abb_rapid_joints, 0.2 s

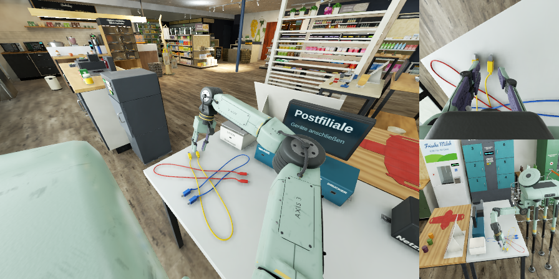R joints -12 102 -84 75 -67 93 -157, 552 485 51, -23 10 -97, 88 -39 -26, 37. Torso joints 579. Base. Camera 217 63 476, 57 59 -58, 72 -69 0
MoveAbsJ [-11.9,101.7,-83.5,74.7,-66.5,93.5,-156.5], vmax, fine, tool0;
g_MoveTo 36.6;
Set_torso [579.5];
Set_base [0.0,0.0,0.0];

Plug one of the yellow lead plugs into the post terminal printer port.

MoveAbsJ [-11.3,101.6,-83.5,75.4,-66.5,93.4,-156.4], vmax, fine, tool0;
g_MoveTo 18.6;
Set_base [0.1,0.0,0.0];
